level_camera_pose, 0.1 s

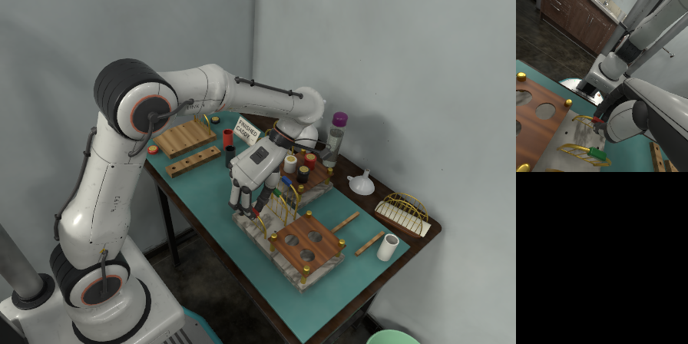R 22 700 597, -3 100 -2, -81 -4 -58, 7, tips 21 53 177, 33 80 178, 9 82 177, -14 61 79, -31 60 72. Base. Camera 808, 3 69 73, 100 -5 0
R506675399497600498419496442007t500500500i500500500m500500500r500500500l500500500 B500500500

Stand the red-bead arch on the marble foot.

R506677399497600498419496442000t502509497i498494498m500497499l501500500
